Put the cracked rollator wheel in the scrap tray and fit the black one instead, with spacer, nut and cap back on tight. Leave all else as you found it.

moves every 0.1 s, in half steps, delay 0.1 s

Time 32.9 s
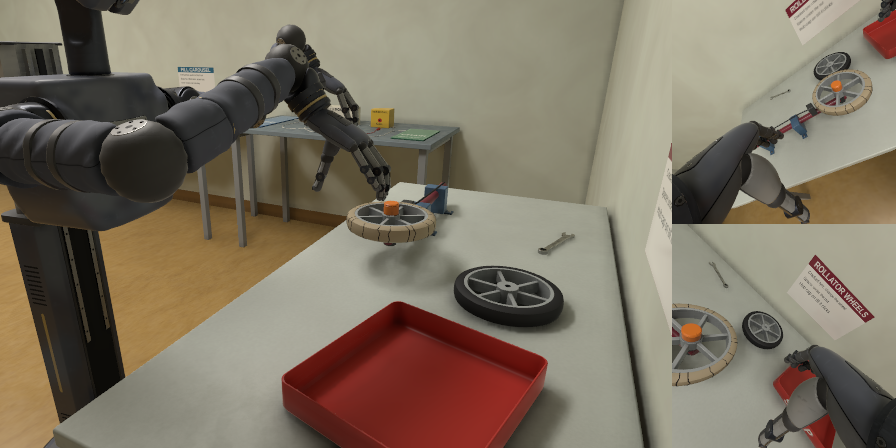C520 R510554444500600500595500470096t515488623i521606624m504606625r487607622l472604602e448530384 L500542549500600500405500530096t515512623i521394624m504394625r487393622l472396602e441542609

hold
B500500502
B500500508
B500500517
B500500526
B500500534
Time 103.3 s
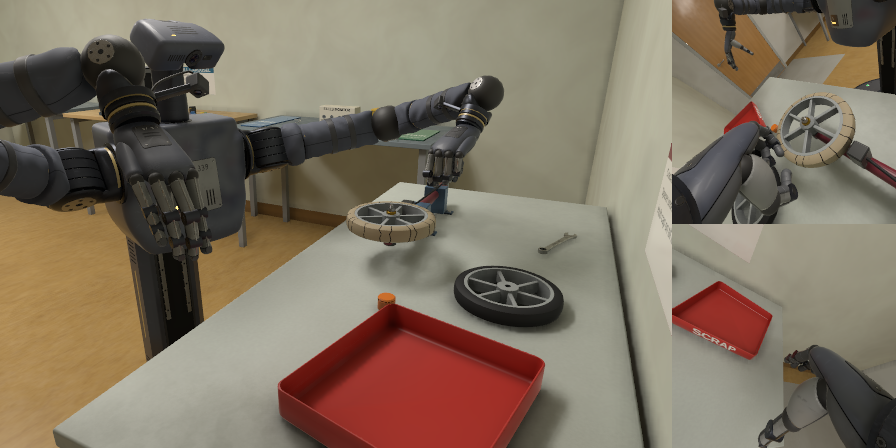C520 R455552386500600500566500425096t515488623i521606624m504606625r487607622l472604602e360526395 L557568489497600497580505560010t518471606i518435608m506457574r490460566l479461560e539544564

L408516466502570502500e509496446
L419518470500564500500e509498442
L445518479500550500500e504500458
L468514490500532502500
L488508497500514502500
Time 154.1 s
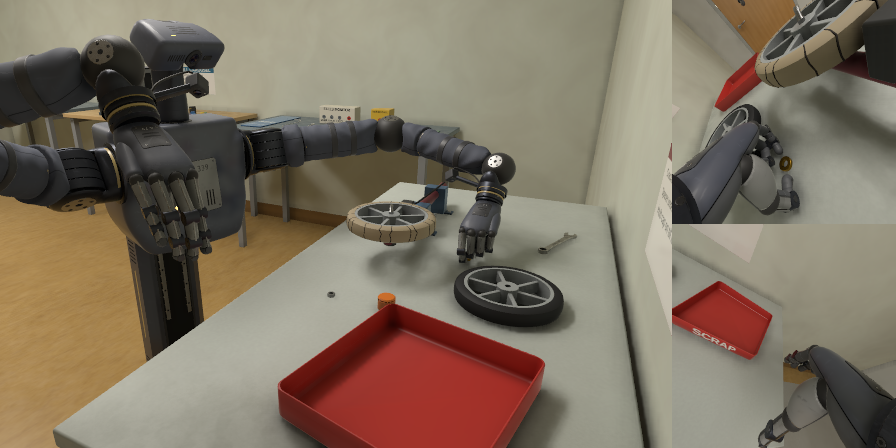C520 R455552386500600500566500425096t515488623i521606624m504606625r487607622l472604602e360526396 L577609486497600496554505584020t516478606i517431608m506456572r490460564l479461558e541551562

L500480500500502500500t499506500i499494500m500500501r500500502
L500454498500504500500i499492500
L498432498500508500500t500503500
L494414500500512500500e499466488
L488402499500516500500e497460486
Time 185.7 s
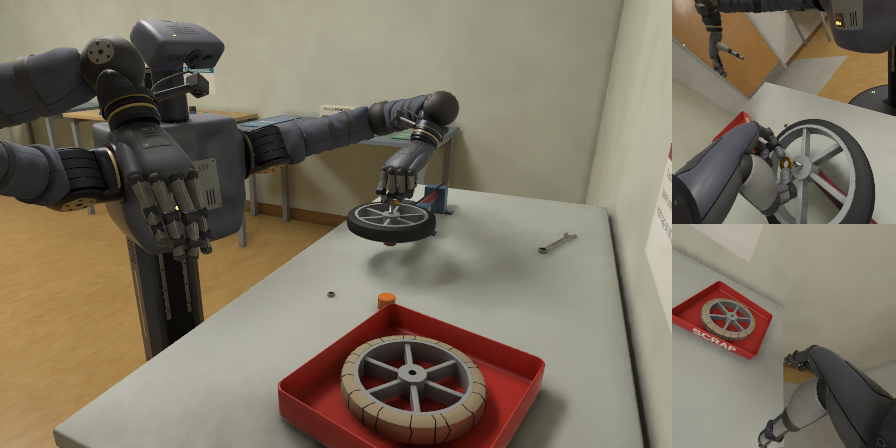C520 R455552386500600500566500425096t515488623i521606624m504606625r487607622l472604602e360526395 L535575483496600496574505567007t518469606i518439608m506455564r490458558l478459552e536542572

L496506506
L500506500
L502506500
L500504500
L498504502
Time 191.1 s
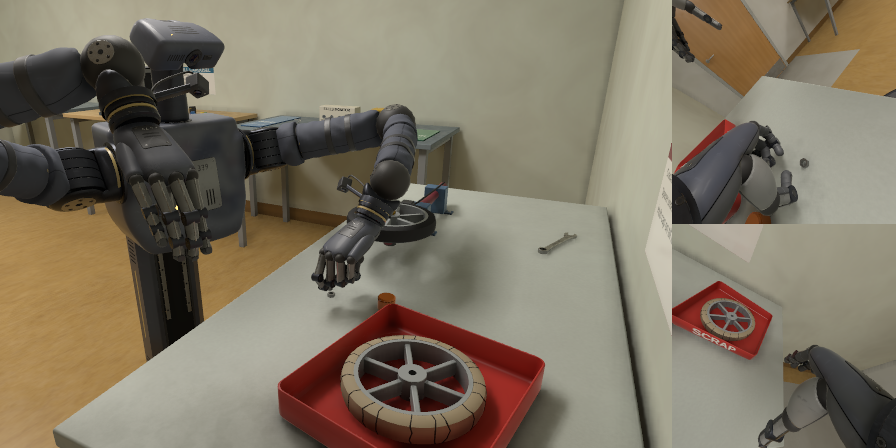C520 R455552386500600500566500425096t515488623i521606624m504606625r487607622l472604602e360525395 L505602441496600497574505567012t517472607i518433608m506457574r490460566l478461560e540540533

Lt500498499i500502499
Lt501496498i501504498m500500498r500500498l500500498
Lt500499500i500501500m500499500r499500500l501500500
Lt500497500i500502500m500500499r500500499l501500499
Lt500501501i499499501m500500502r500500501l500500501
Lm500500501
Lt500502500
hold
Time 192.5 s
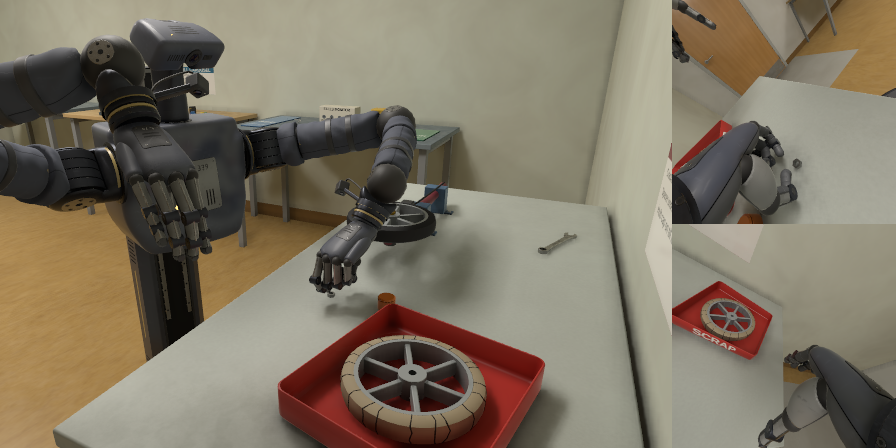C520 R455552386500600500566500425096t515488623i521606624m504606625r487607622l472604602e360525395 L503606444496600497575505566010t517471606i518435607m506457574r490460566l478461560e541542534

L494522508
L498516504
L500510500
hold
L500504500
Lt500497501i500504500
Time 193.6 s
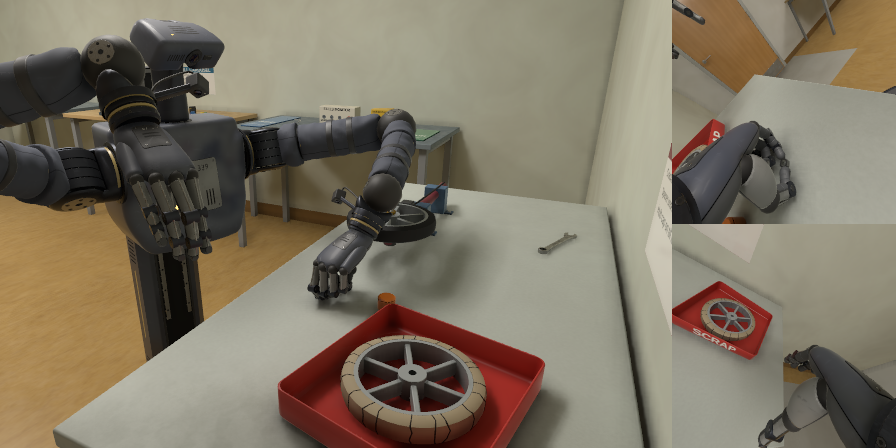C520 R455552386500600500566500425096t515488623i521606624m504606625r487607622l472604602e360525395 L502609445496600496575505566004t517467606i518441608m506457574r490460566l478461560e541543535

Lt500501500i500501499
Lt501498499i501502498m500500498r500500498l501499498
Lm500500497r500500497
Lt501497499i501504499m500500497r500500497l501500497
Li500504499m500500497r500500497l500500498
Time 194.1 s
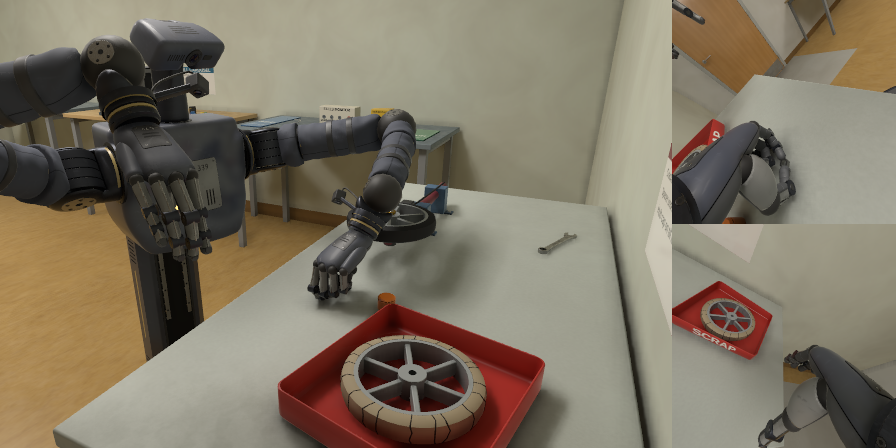C520 R455552386500600500566500425096t515488623i521606624m504606625r487607622l472604602e360525395 L502609445496600496575505566002t518466605i519442607m506456571r490460563l479460557e541544535

Lm500500497r500500497l500500498
Lm500500497r500500497l500500498
hold
L500500500m500500497r500499498l500499498
L500496500
L500488500500498500500
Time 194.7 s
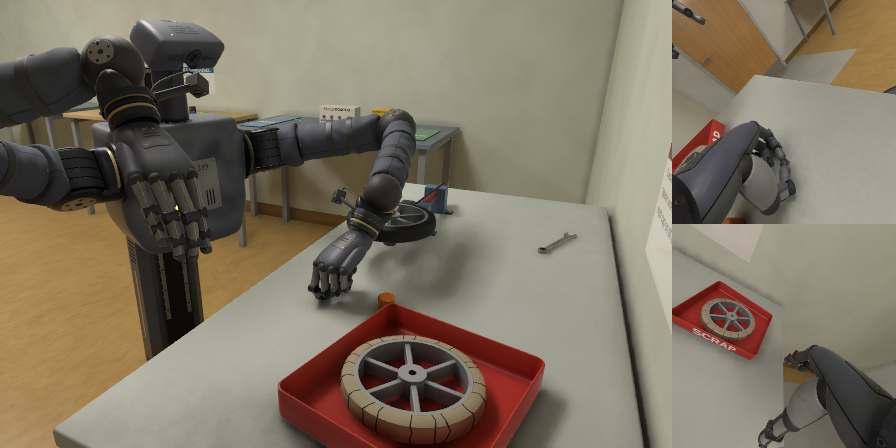C520 R455552386500600500566500425096t515488623i521606624m504606625r487607622l472604602e360525395 L502609445496600497575505566002t518466606i518442608m506456567r490460560l479460554e541544535

L500476500500492500500m500499498r500499498l500499498e496478506
L502462504500474500500e493458522
L502452508500454500500e488442535
L505450512500440500500e480426541
L509454516500434500500e468410539
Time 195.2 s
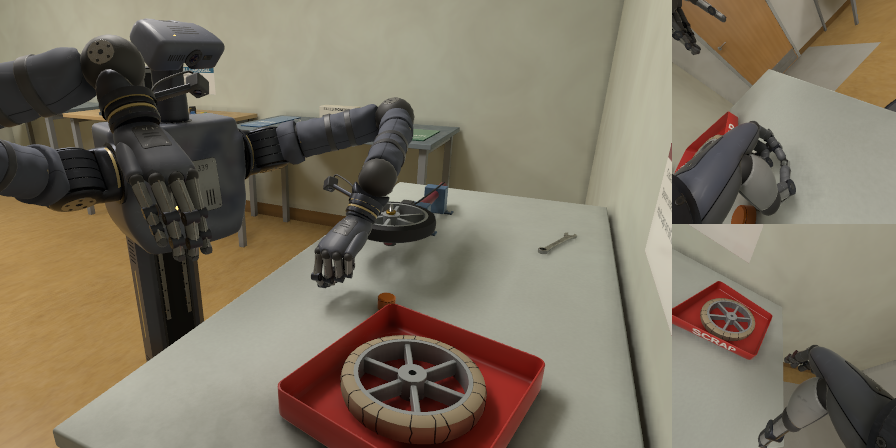C520 R455552386500600500566500425096t515488623i521606624m504606625r487607622l472604602e360525395 L503601446497600496560505580002t518466606i518442608m506455564r490458557l478458552e539535539

L509456518500434500500e455400530
L507460518500436500500
L509462518500438502500e455426518
L511460519500434502500e479470523
L515456523502422500500e501504520
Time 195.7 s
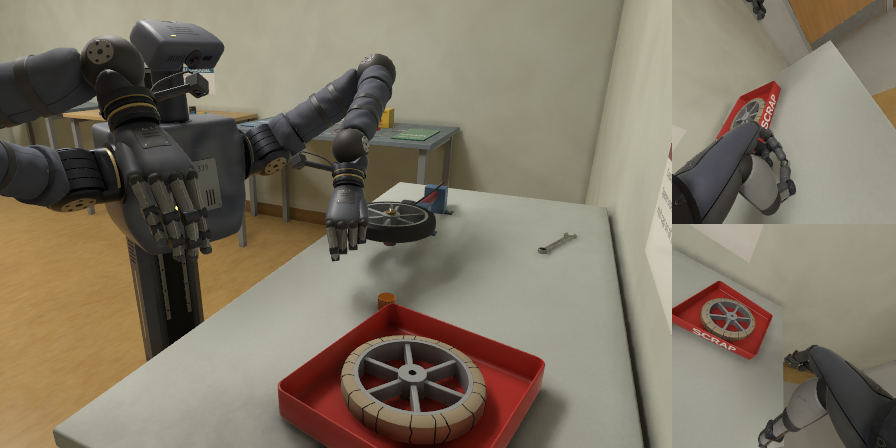C520 R454552386500600500566500425096t515488623i521606624m504606625r487607622l472604602e360526396 L505590450500600495504505600002t518466606i518442608m506455564r490458557l478458552e528511548

L517448525500412500500e510516506
L517444527500408500500e495490488
L519448531500406500500e469454473
L520460537502404500500e458442466
L524472543502404500500e470462461
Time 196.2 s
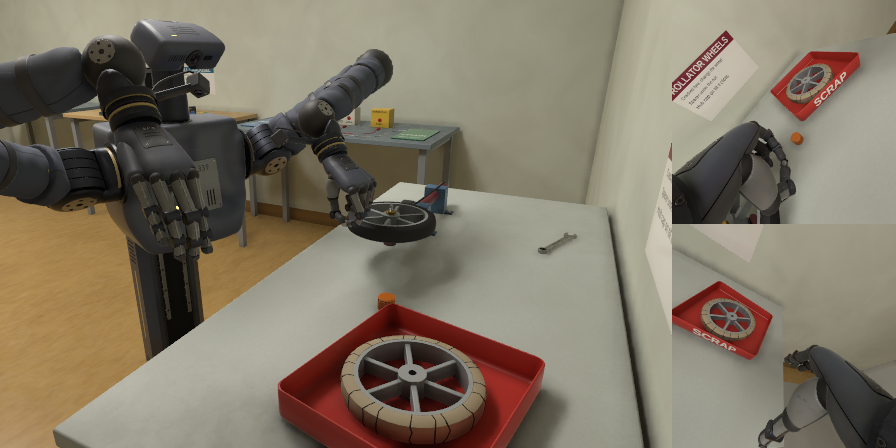C520 R455552386500600500566500425096t515488623i521606624m504606625r487607622l472604602e361525395 L511575459504600495424506565002t518466606i518442608m506455564r490458557l478458552e523505547

L530488549502404500500e484482461
L533498554502404502500e484484465
L533502558502404502500e481482469
L531500558504404500500e485486473
L531500558504404502500e491494478
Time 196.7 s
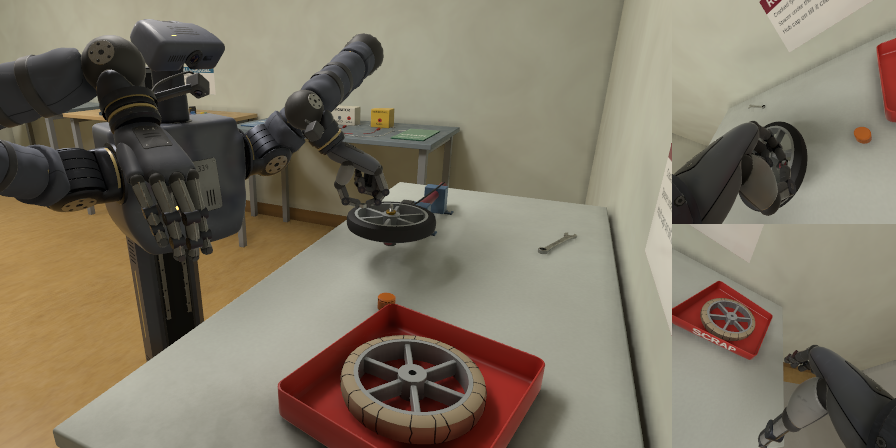C520 R455552386500600500566500425096t515488623i521606624m504606625r487607622l472604602e360526396 L519572472505600499401505489002t518466606i518442608m506455564r490458557l478458552e520501540

L533502556502406502500e497498486
L532506552502410502500e494494490
L524508543502420502500e496498490
L515506529502442500500
L509506514502464500500
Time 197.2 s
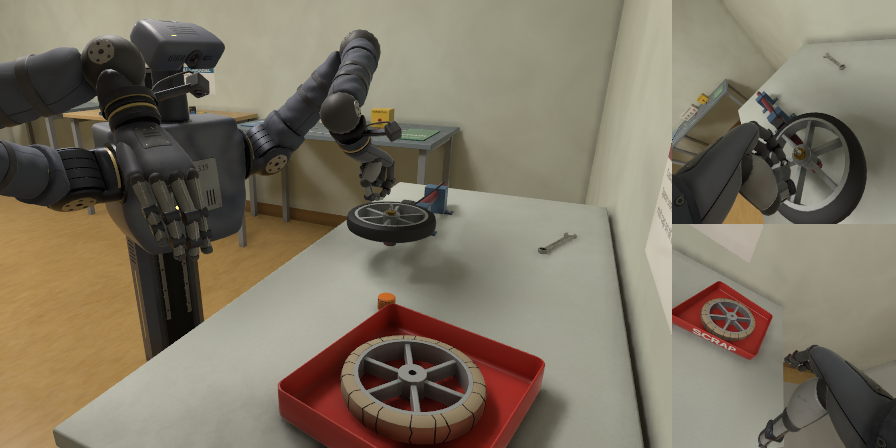C520 R455552386500600500566500425096t515488623i521606624m504606625r487607622l472604602e360526396 L528573487503600504448505415002t518466606i518442608m506455564r490458557l478458552e518500537

L506504506500482500500
hold
Lt499498499i501504498r499499500
L498500500
hold
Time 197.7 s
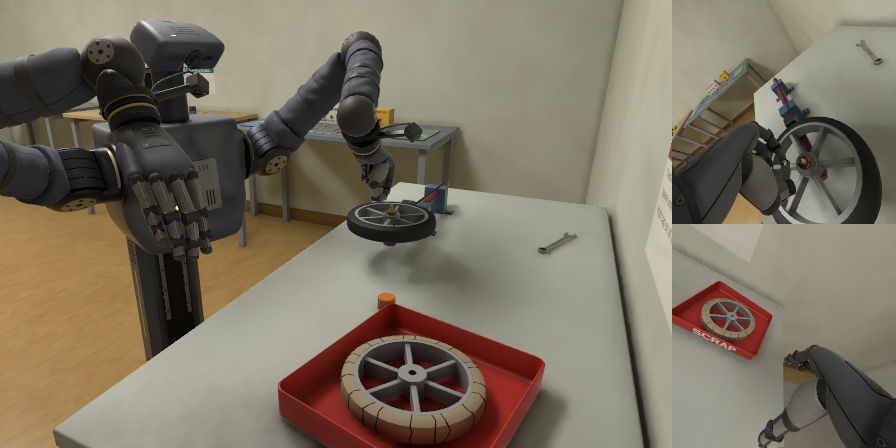C520 R455552386500600500566500425096t515488623i521606624m504606625r487607622l472604602e360526396 L529574488502600504459505409002t518466606i518442608m506455564r490458557l478458552e519500537

hold
L510504496
L520508493
L520510493
L514512495
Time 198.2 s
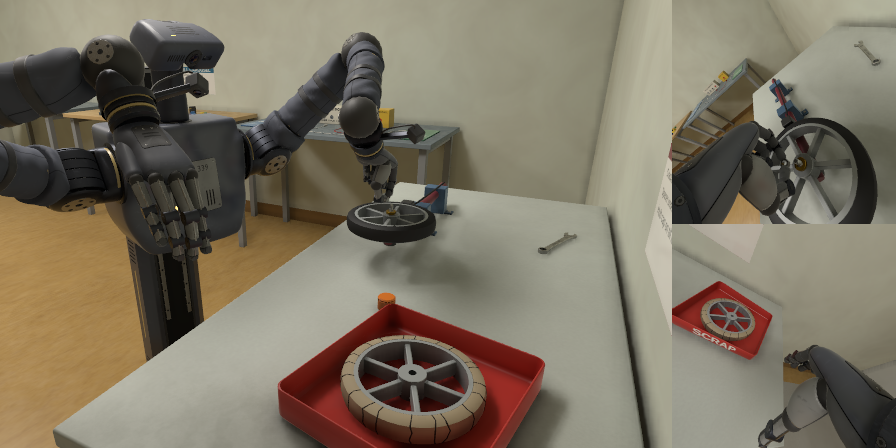C520 R455552386500600500566500425096t515488623i521606624m504606625r487607622l472604602e360526396 L531575487502600504458505409002t517466606i519442608m506455564r490458557l478458552e520501536

L506510498
L502506500
hold
L500502500
L498502500
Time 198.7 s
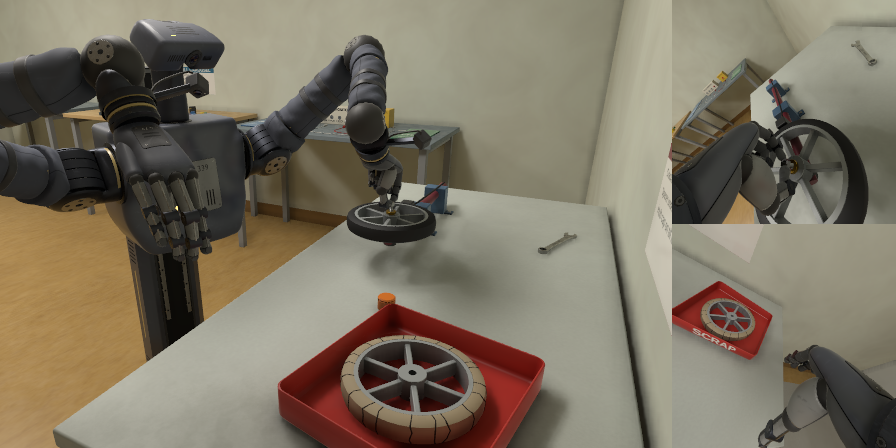C520 R455552386500600500566500425096t515488623i521606624m504606625r487607622l472604602e360526396 L533577487502600504458505409002t517466606i519442608m506455564r490458557l478458552e521502535

L498502500
L498502500
L500502500
L500504500
hold
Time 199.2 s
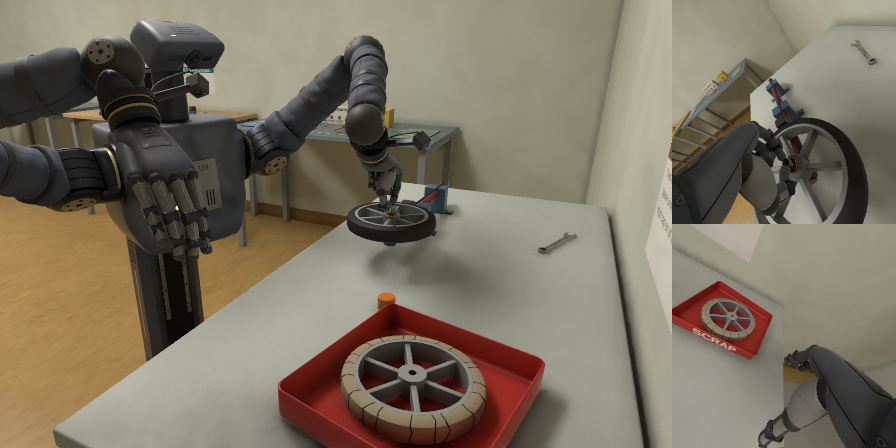C520 R455552386500600500566500425096t515488623i521606624m504606625r487607622l472604602e360526396 L532578487502600504458505409002t517466606i519442608m506455564r490458557l478458552e521503535

L500502500
hold
hold
L500504500t501496498i501506497
L500506500500506500500r500499499
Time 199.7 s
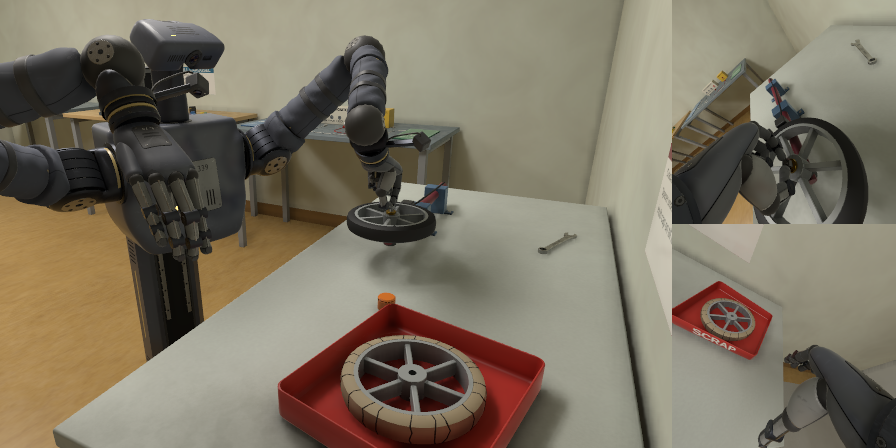C520 R455552386500600500566500425096t515488623i521606624m504606625r487607622l472604602e360526396 L532578487502600504458505409002t517466606i519442608m506455564r490458557l478458552e521503535

L502506500500522500500m500500499
L502510500500544500500t500496498l500500499
L504510500500572500500e502500540
L504510500502594502500r500500499e517518565
L504508498502604502500e538548588
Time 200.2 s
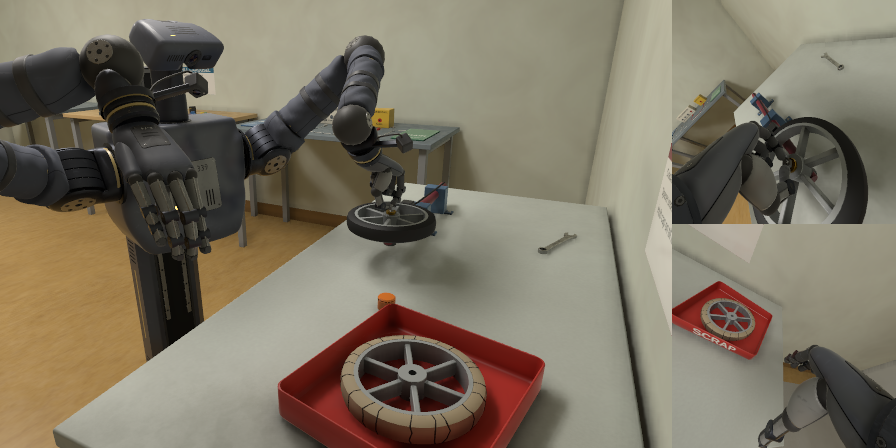C520 R454552386500600500566500425096t515488623i521606624m504606625r487607622l472604602e360526396 L533578487504600503431505428002t517465605i519442607m507455563r490457556l478458551e521502540

L504508496500608502500e547578606
L502508496500610500500e547606616
L502508496500610500500e534622620
L500508496500606500500
L500508496500604500500
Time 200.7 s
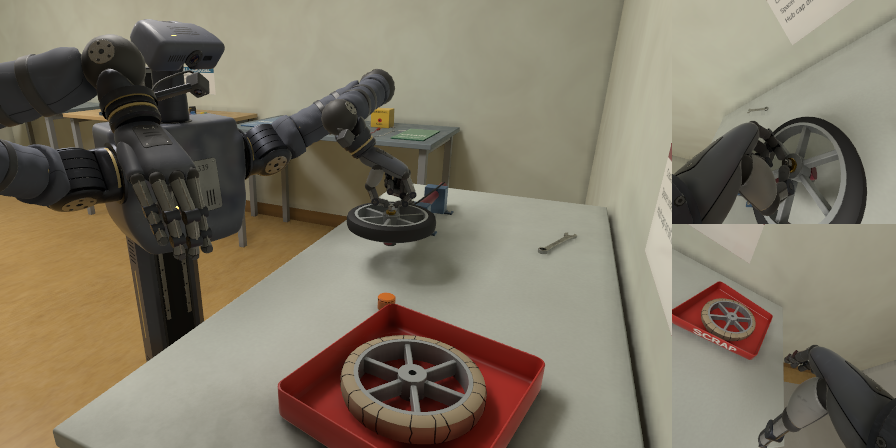C520 R455552387500600500566500425096t515488623i521606624m504606625r487607622l472604602e360525395 L534578487504600498405505529002t516465605i519442607m507455563r490457556l478458551e532531575

L498508496500602500500
L498508496500598500500
L496506496500596500500
L496506496500594500500
L494508498500592500500
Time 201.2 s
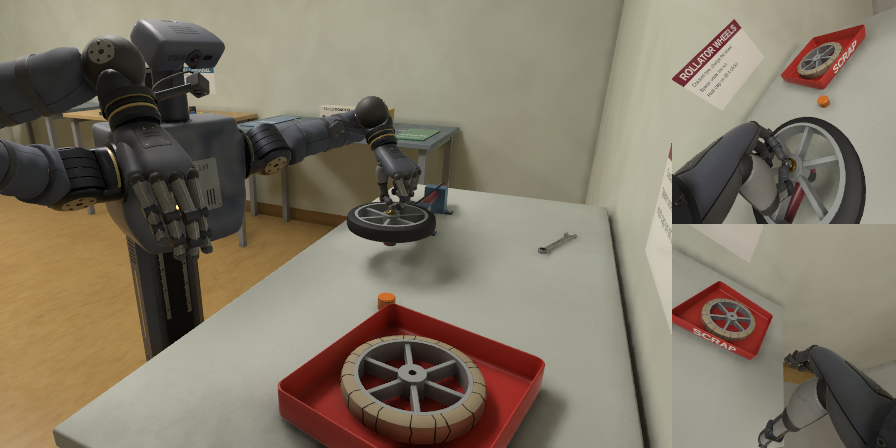C520 R455552386500600500566500425096t515488623i521606624m504606625r487607622l472604602e360526395 L535578486501600495466505594002t516465605i519442607m507455563r490457556l478458551e529549590

L494508498500590500500
L494508500500592500500
L494508500500598500500e526490453
L494508500500604500500e533486433
L494508500500608502500e534474418
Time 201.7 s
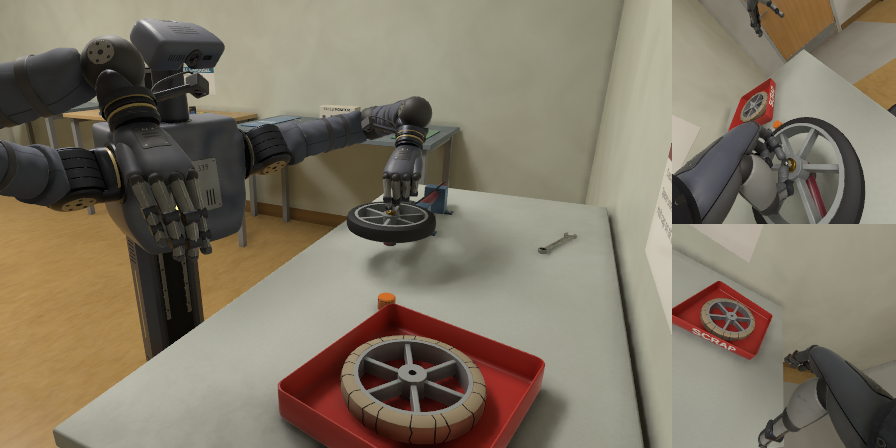C520 R455553386500600500566500425096t515488623i521606624m504606625r487607622l472604602e360526396 L534579485498600495543505590002t516465605i519442607m507455563r490457556l478458551e532547583

L494508502500610500500t503496499e530470409
L494508502502610500500e527476401
L494508504502610500500e521480399
L496508504502608500500e513480404
L496508506502600500500e506482416
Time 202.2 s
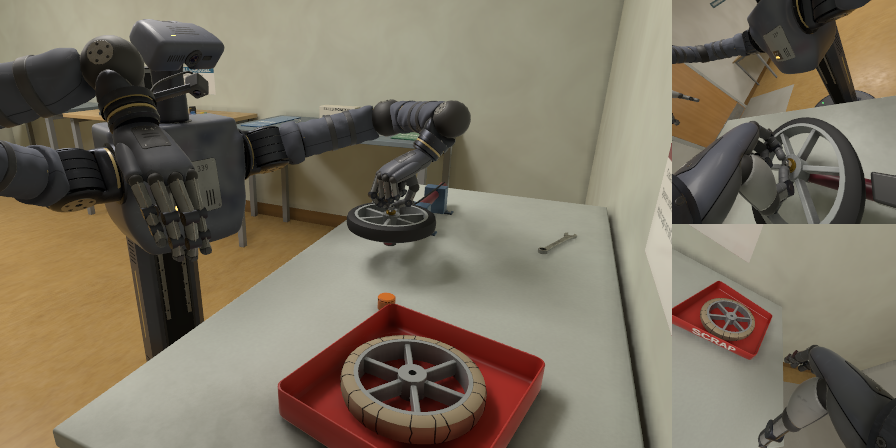C520 R455553386500600500566500425096t515488623i521606624m504606625r487607622l472604602e360526396 L533578485495600499599505510002t516466606i519442607m507455563r490457556l478458551e540540558

L496508506502578500500e501488442
L498508504502552502500t502496498i500505498e500494460
L500508504502528502500t501498499i500502499e499496480
Lt499500500i500499500
L500508504500502500500t500502500i500498500
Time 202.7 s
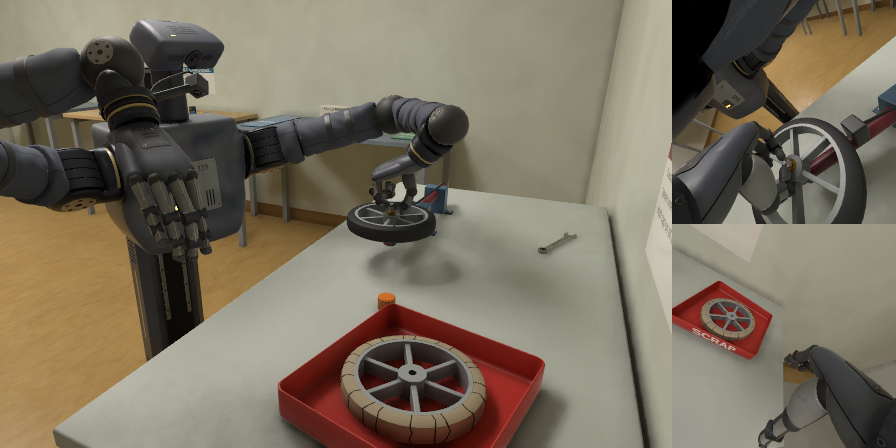C520 R455553386500600500566500425096t515488623i521606624m504606625r487607622l472604602e360526396 L533579485495600503586505450002t517466606i518442607m507455563r490457556l478458551e540536543

Lt500504500i500497500
Li500497500
hold
Li499497500m500501503r500502502l501501502
Lt501500501m500501507r500501504l500501503
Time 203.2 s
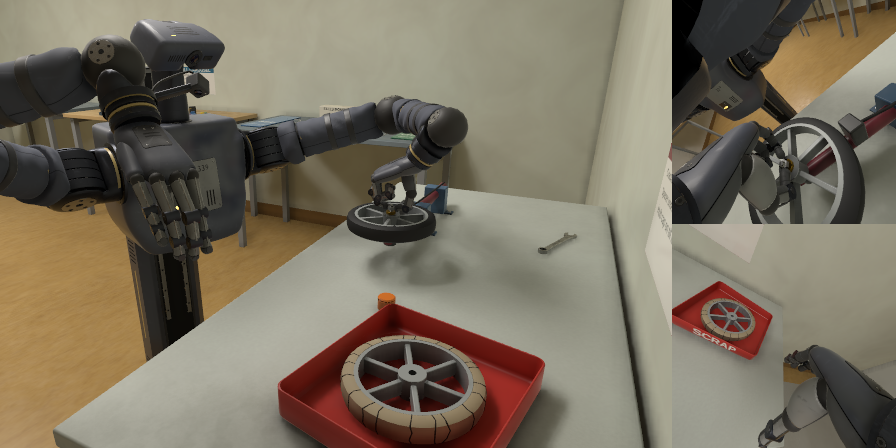C520 R455552386500600500566500425096t515488623i521606624m504606625r487607622l472604602e361526396 L533580486495600502586505449008t516470606i518439607m507455563r490457556l478458551e540536544

Li500498501m500502507r500503505l501503504
Lm500500506r500501506l501501505
Lm500500504r500500504
Lm500499503r500499503l500500503
Lr500500502
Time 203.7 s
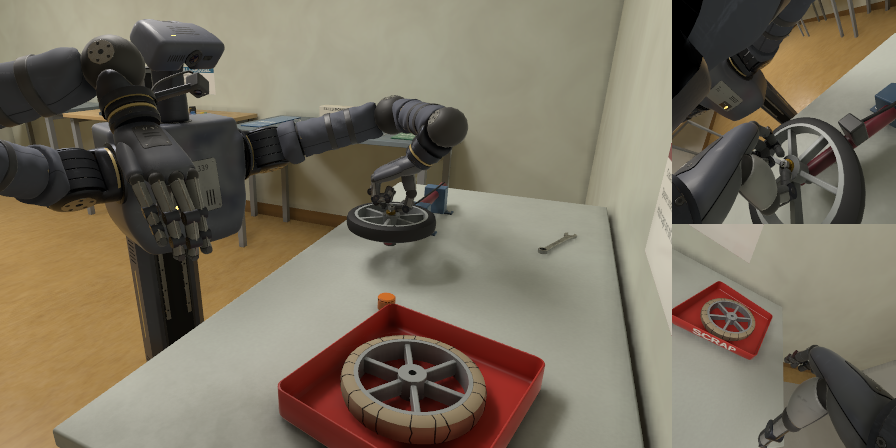C520 R455552386500600500566500425096t515488623i521606624m504606625r487607622l472604602e360526396 L533580486495600502586505449009t517470607i518436608m507457572r490460563l479461557e540536544

L500500500500488500500r500500502l500500502
L500500502500472500500i499500500m500500501
L500500502500448500500r500500501
L500500502500422500500e497506564
L502498504500406500500
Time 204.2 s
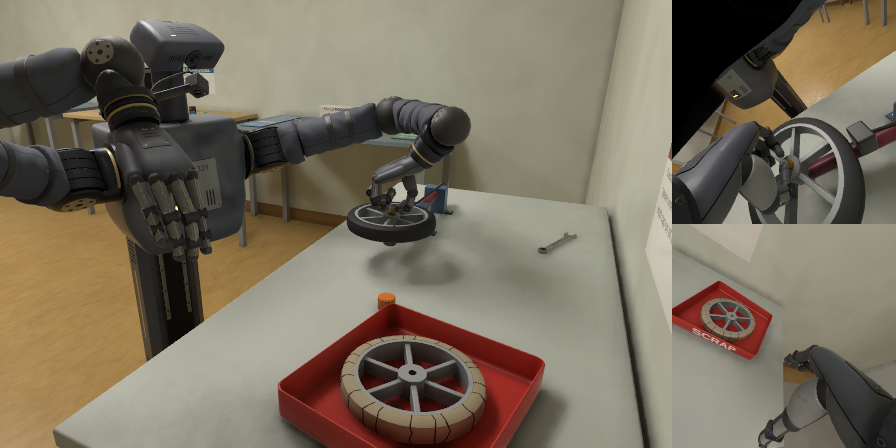C520 R455553386500600500566500425096t515488623i521606624m504606625r487607622l472604602e360526396 L533580485495600502595505470009t517470607i518436608m507456574r490459566l478461559e540537549

L500498504500398500500
L500500502500396500500e479522599
L500500502498396500500
L500498502498396500500
L500498502498396500500
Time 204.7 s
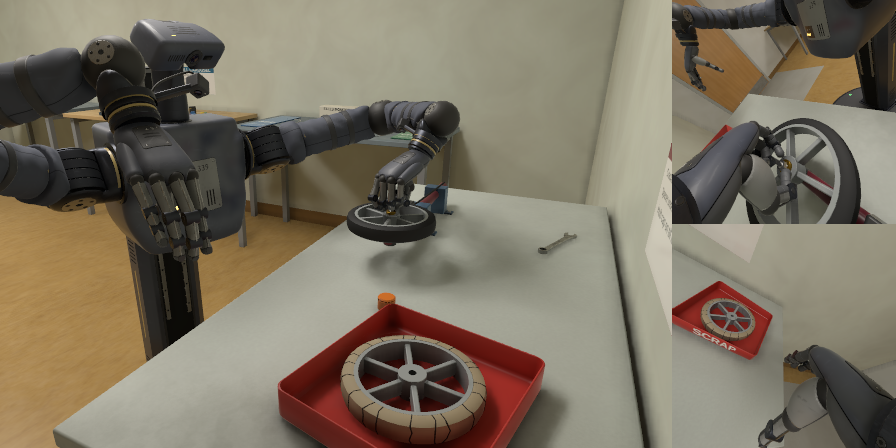C520 R455553386500600500566500425096t515488623i521606624m504606625r487607622l472604602e360526395 L533580486496600498580505560009t517470607i518436608m507456574r490459566l478461559e536542574

L500500502500400500500
L498500502500404500500
L498498500500408500500
L498498500500408500500
L500500500500408500500e498486502
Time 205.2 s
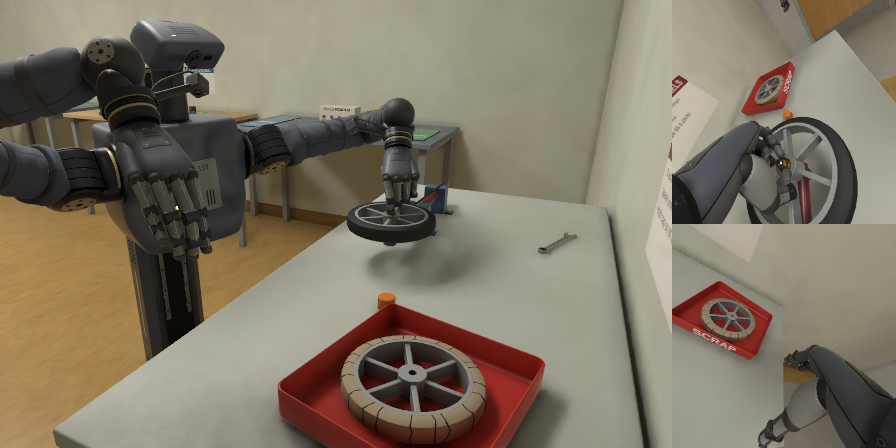C520 R455552386500600500566500425096t515488623i521606624m504606625r487607622l472604602e360526396 L533580486500600495499505600009t517470607i518436608m507456574r490459566l478461559e529551590

L500500500500408500500
L500498500500408500500
L500500500500402500500
L502500500500396500500
L500500500500396500500i500502499e519412395
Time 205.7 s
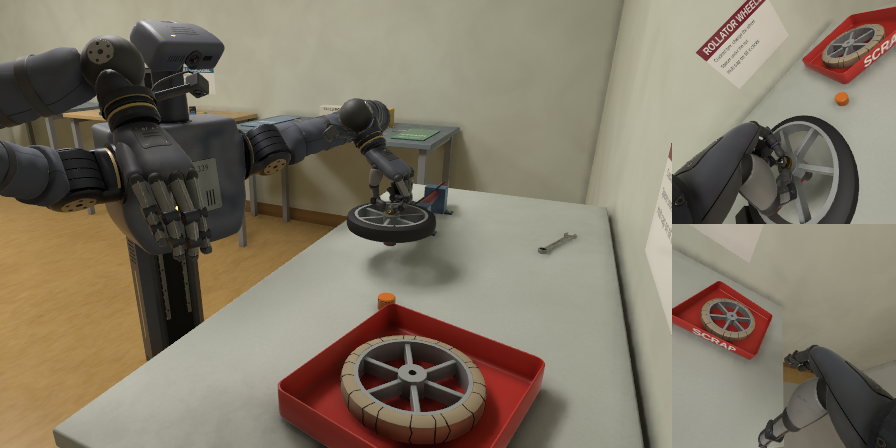C520 R455552386500600500566500425096t515488623i521606624m504606625r487607622l472604602e361526396 L533579487504600497416505554009t517470607i517435608m507456574r490459566l478461559e533537577

L500500498500396500500
L500500498500398500500i500501500e503432386
L500502500502406500500e489434399
L500500500502428500500
L500498500500452500500t500497500i500503500e490474455
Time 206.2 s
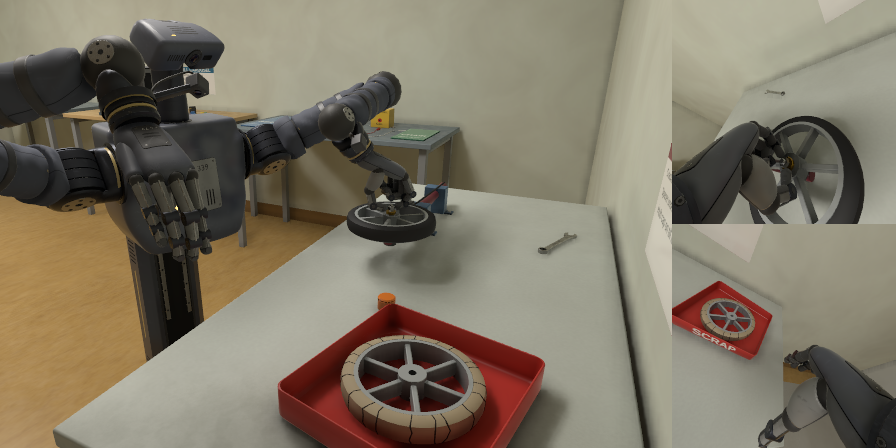C520 R455553386500600500566500425096t515488623i521606624m504606625r487607622l472604602e360526396 L533580487505600501404505472008t517470607i518437608m507456574r490459566l478461559e533521554

L500500500500476502500t500495500i501505500
Li501505500
Li501505500
Lt500501499i500501499
Lt500499498i500503498m500500498r500500499l501500499
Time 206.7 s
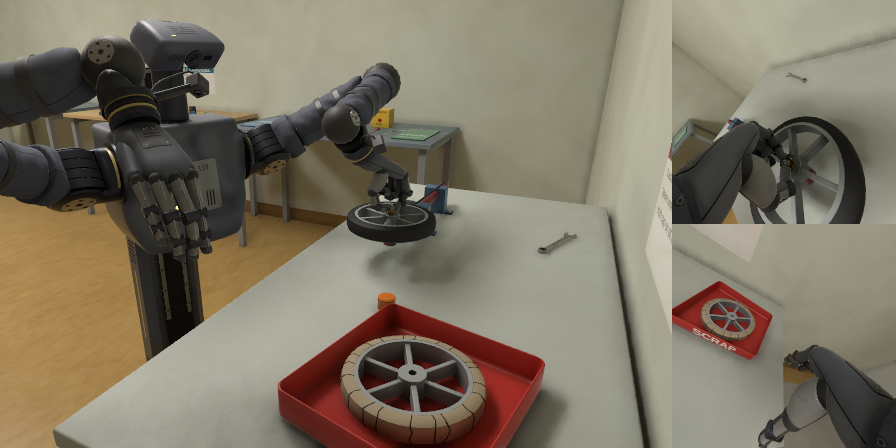C520 R455552386500600500566500425096t515488623i521606624m504606625r487607622l472604602e360526396 L533579487505600502413505451003t517467607i518441609m507456574r490459566l478461559e532517548

Lt501496497i501505496m500500497r500500497l501500497
Lm500500497
Lt501495498i501506497m500500497r500500497l501500497
Li501506498m500500497r500500497
L500500500m500500497l500500498
Lm500500497r500500497l500500498
Lm500500497l500500498
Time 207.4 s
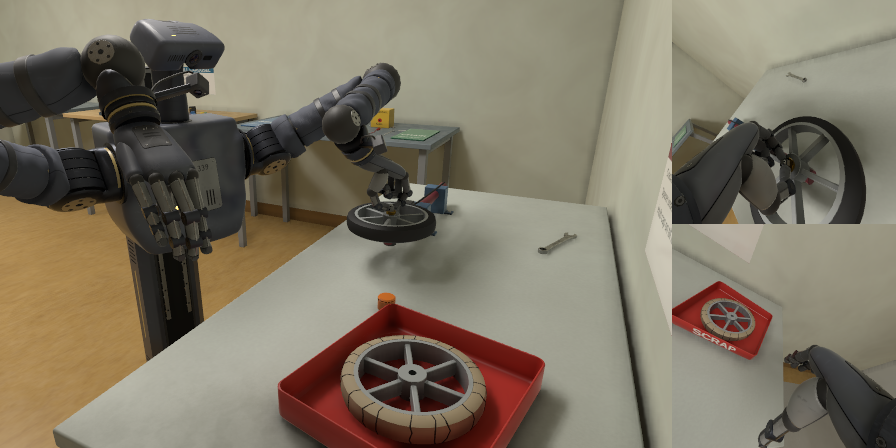C520 R455552386500600500566500425096t515488623i521606624m504606625r487607622l472604602e360526396 L533579487504600502413505451002t518466606i519442608m507456569r490460561l479461555e532518548

hold
L500500500500512500500m500500497r500499497l500499498
L500500500500530500500
L500500500500556500500
L502500500500580500500m500499498r499499499l500499499
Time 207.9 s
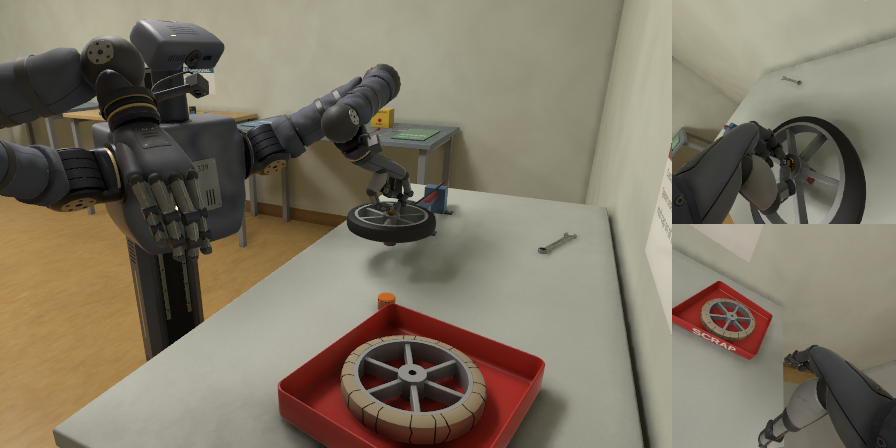C520 R455553386500600500566500425096t515488623i521606624m504606625r487607622l472604602e360526395 L533579487505600502408505461002t518466606i519442608m507456564r490459557l479460552e533519551

L502500500500596500500e501552602
L500500498500602500500
L500502498500602500500
L500502498500602500500
L498500498498598498500
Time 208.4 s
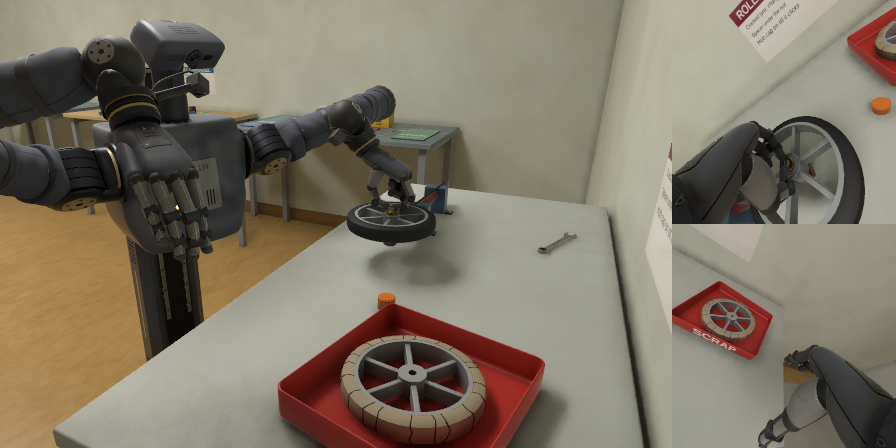C520 R455552386500600500566500425096t515488623i521606624m504606625r487607622l472604602e360526395 L534579486504600498411504546002t518466606i519442608m507455562r490458556l478459551e533535577

L498500498498594500500
L498500498500592500500
L498502500500590500500
L498502500500588500500
L498500500500590500500
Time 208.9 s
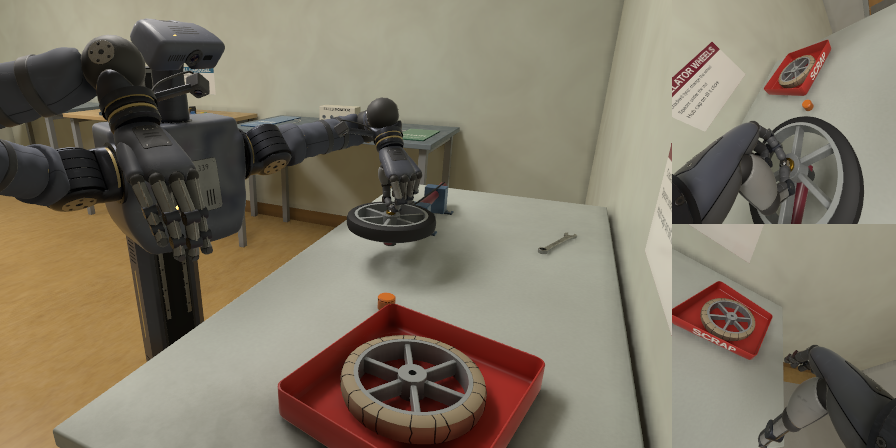C520 R455552386500600500566500425096t515488623i521606624m504606625r487607622l472604602e360526395 L534579486501600495480505598002t517466606i519442608m507455562r490458556l478459551e529550590

L498500500500592500500
L496502500500596500500e524468449
L496502500500602500500
L496500500500606500500t501496499i501507496r500499499l500499500
L496500500500606500500e528466407
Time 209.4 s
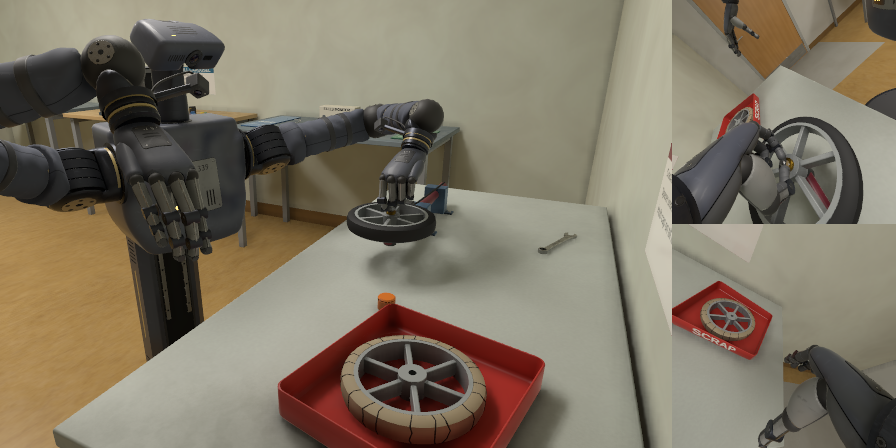C520 R455553386500600500566500425096t515488623i521606624m504606625r487607622l472604602e360526396 L534580485497600496564505577002t517466606i519442608m507455562r490458556l478459551e534544579

L496502500500606500500
L496502502500606500500e517474403
L496502502500600500500
L498500502500594498500t501494498e504480420
L498500502500574500500
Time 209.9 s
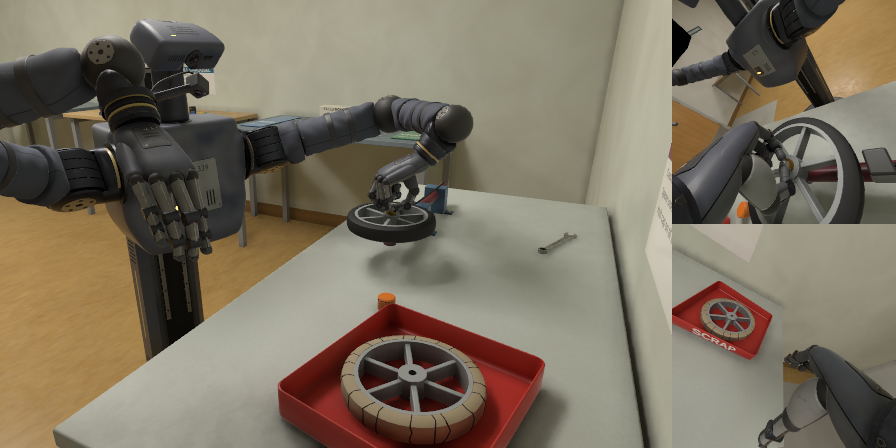C520 R455553386500600500566500425096t515488623i521606624m504606625r487607622l472604602e360526396 L533580485494600501599506488002t518466606i519443607m507455562r490457556l478458551e540537553

L498500502500548500500t500495498i501505498
L500500502500526498500t500498499i500502499
Lt500501500i500499500
Lt500502500i500498500
Lt500504501i500497500
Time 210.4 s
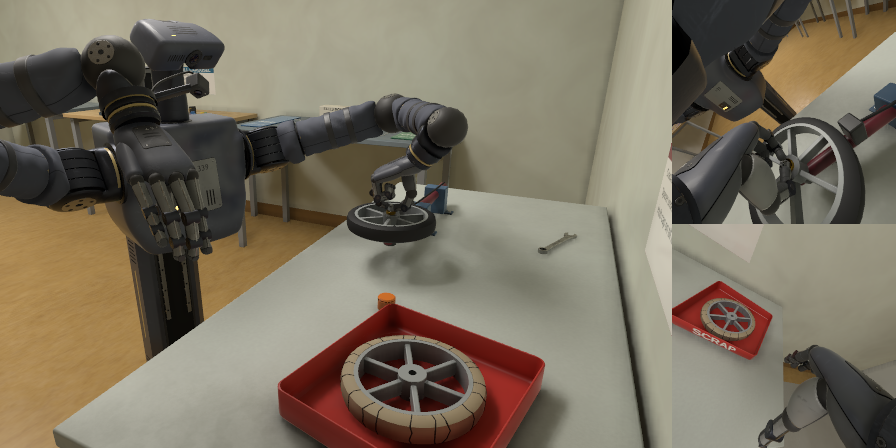C520 R455553386500600500566500425096t515488623i521606624m504606625r487607622l472604602e360526396 L533579486495600503586505449003t518467607i518442608m507455562r490457556l478458551e540535544

Lt500504501i500497500
Lt500502500
Lt500499499i500497500m500501505r500502504l501502503
Lm500501506r500501504l500501503
Li499498500m500499507r500502507l500501504
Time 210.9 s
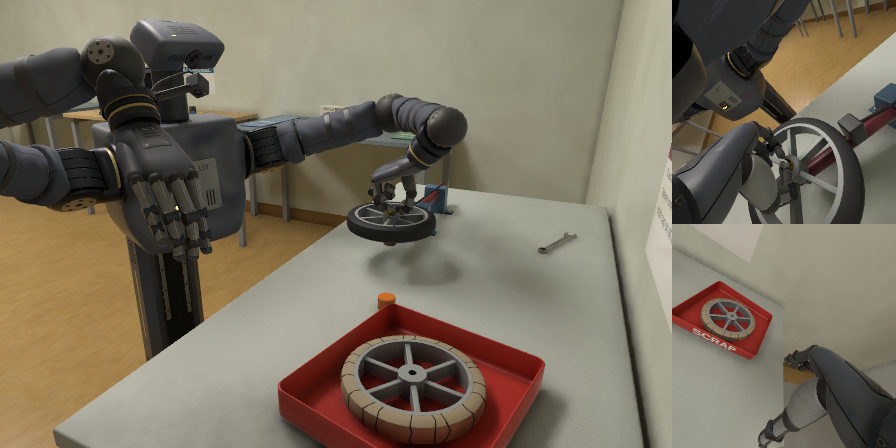C520 R455552386500600500566500425096t515488623i521606624m504606625r487607622l472604602e360526396 L533580486496600503586505449009t518471607i518438608m507456564r490458557l478458552e540535544

Lm500500506
Lm500501505r500500504l501502504
Lr500500502
Lm499500502r500500502l501501503
L500500500500488500500r500500502
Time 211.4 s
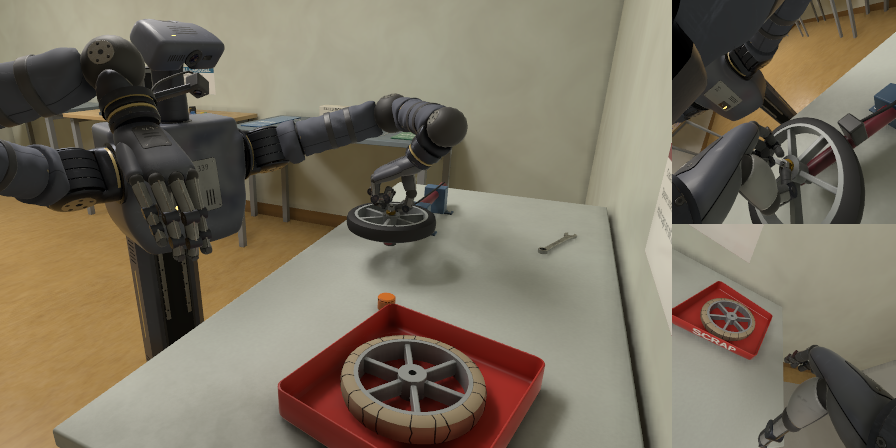C520 R455552386500600500566500425096t515488623i521606624m504606625r487607622l472604602e360526395 L533580486496600503586505449008t518469606i518436608m507457573r490460564l478461558e540535544

L500500500500472500500e499498520
L500500502500446500500l500500501
L500500502500422500500e497508566
L502500504498406500500
L500500504498398500500e485518599
